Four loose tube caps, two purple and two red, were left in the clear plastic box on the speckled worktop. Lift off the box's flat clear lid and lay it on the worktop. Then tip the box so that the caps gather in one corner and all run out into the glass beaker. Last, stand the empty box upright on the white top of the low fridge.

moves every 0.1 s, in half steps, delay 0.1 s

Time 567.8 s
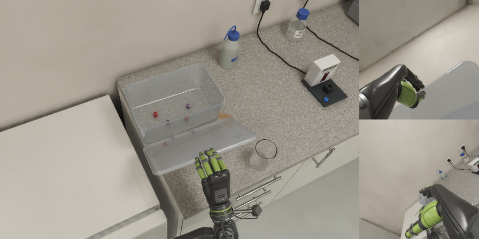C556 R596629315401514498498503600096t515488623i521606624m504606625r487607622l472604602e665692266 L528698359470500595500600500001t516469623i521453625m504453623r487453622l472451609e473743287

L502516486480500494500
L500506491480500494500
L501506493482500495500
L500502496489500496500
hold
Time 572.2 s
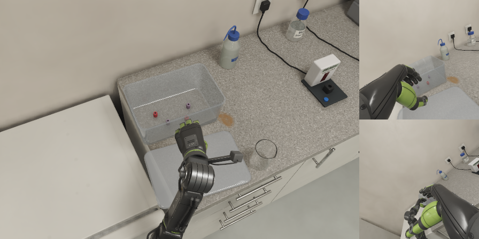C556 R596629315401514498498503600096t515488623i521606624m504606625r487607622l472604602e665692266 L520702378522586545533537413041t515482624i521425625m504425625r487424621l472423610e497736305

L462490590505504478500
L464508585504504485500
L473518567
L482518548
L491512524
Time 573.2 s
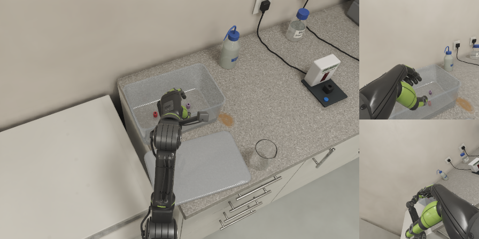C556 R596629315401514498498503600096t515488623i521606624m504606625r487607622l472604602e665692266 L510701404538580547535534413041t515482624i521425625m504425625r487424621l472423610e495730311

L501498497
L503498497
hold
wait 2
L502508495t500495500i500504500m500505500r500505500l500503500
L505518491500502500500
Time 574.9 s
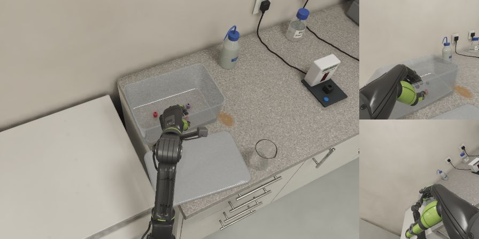C556 R596629315401514498498503600096t515488623i521606624m504606625r487607622l472604602e665692266 L511718403539580546534534412013t515468625i521438626m504442626r487440621l472436610e494739302

Lt500495500i500507500m500506500r500505500l500507500
Lt499495500i500507500r500505500l501507499
Lt499495500r500505500
Lt500494498i500505498m500502499r500507500l500507500
Lt502481492i499512495m500506497l500505500
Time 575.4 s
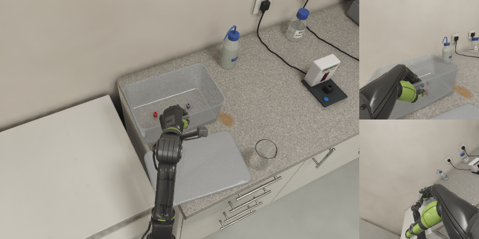C556 R596629315401514498498503600096t515488623i521606624m504606625r487607622l472604602e665692266 L511718403539580546534534412001t515463625i521446627m504449626r487447622l473446609e494739302

Lt504469484i499518491m501509495
Lt504467482i498519490m501510494
Lt504467483i500520490m501511494r502506497
Lt504468484
Lt503469484
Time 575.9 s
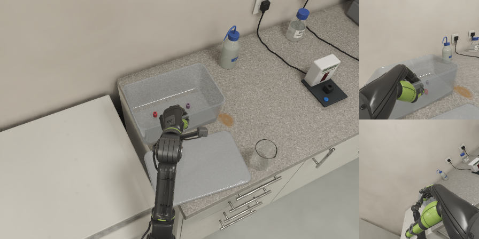C556 R596629315401514498498503600096t515488623i521606624m504606625r487607622l472604602e665692266 L511718403539580546534534412000t516459624i520447626m504449625r487452622l472451609e494739302

Lm502510495
hold
L498496496
L498494496
hold
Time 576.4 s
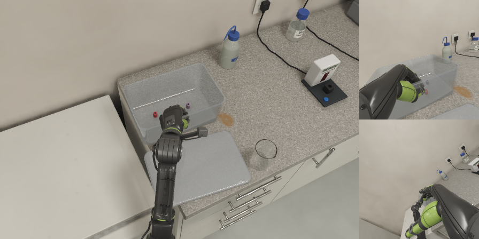C556 R596629315401514498498503600096t515488623i521606624m504606625r487607622l472604602e665692266 L511718402539580546534534412000t517460624i521447626m505450626r488452622l473451609e494739302

hold
hold
L501486497503502503500
L502476495505504506500
L502468495508504514500
L503460492511506519500
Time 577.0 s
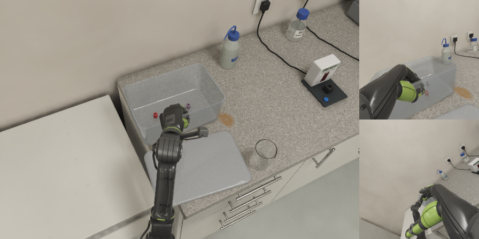C556 R596629315401514498498503600096t515488623i521606624m504606625r487607622l472604602e665692266 L511716402537580547532537413000t517460624i521447626m505450625r488453621l473451609e494738303

L509446485513508525500t501468483i498521490r500502499
L515434480516508530500
L523440472518506534500
L527448468518506534500
L534456463518508531500t499469483
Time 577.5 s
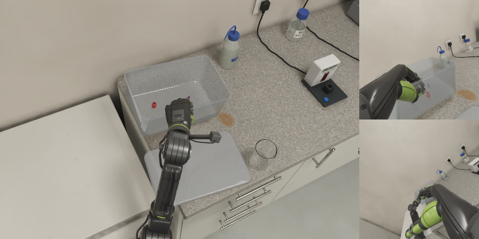C556 R596629315401514498498503600096t515488623i521606624m504606625r487607622l472604602e665692266 L514703399520581555515553416000t519460624i523446626m505451625r488455621l473451609e491735306

L536462459518508531500
L539466456518508531500
L541468455518506531500
L544474452518506531500
L546478451520508530500t498469484
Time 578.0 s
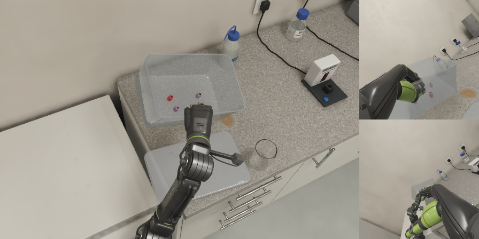C556 R596629315401514498498503600096t515488623i521606624m504606625r487607622l472604602e665692266 L524693389500575567492566426000t518460624i523446626m505451625r488454621l473451609e490734307

L546484451520508530500
L545488453522508529500
L544492456522508529500
L542494457522508529500
L537496461523508527500
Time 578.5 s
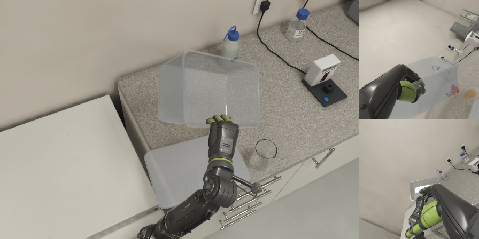C556 R596629315401514498498503600096t515488623i521606624m504606625r487607622l472604602e665692266 L536689377486559580467573440000t518460624i523447626m505451625r488454621l473451609e490736305

L533496467523508527500
L528496474521506523500e482500495
L520498480519506518500t497469484m500510494r501504498e480500496
L511500486515504513500
L505500491512502508500
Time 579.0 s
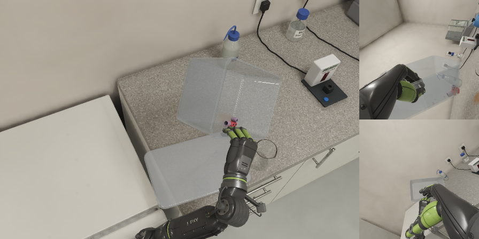C556 R596629315401514498498503600096t515488623i521606624m504606625r487607622l472604602e665692266 L545688369480539590447573457000t518460624i523447626m504451626r487453622l472451609e486737303

L502496495
Lt497469484m503511493r501505497
hold
L497496499503500501500
Lt496469484m499509494
